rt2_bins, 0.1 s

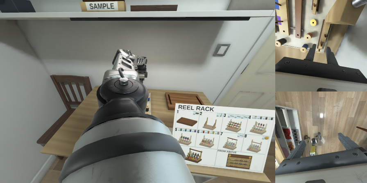R 387 -315 263, 0 0 -100, 0 -100 0, 110. L 208 754 122, 0 0 -100, 28 96 0, 34. Base. Head 80 37. Camera 55 86 562, 14 79 -60, 98 -17 0

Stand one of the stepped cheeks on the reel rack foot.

0 128 128 128 128 128 128 0 128 128 123 128 128 128 176 128 128 128 128 128
